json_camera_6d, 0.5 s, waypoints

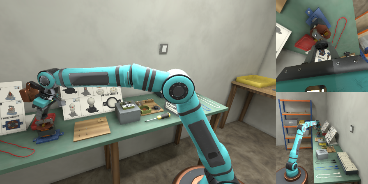R -494 118 658, -47 80 36, -5 39 -92, 40. Camera 521, 2 -92 -39
{"arm": {"position": [-0.494, 0.118, 0.658], "rotation": [0.882, 0.450, 0.142, -0.050, 0.388, -0.920], "gripper": 0.040}}

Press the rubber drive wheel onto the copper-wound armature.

{"arm": {"position": [-0.495, 0.123, 0.660], "rotation": [0.882, 0.450, 0.142, -0.050, 0.388, -0.920], "gripper": 0.001}}
